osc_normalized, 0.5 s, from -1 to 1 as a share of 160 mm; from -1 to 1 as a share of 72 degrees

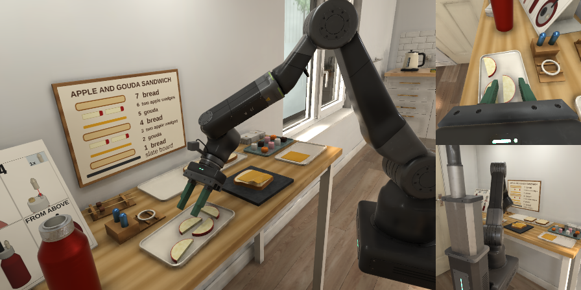R 594 272 906, 21 70 -68, 96 -29 0, 44. Base. Camera 247 775 1294, 42 -85 -34, -91 -42 -7

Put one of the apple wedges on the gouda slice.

[0.006, 0.025, -0.182, 0.000, 0.001, 0.011, 0.20, 0.000, 0.000, 0.000]
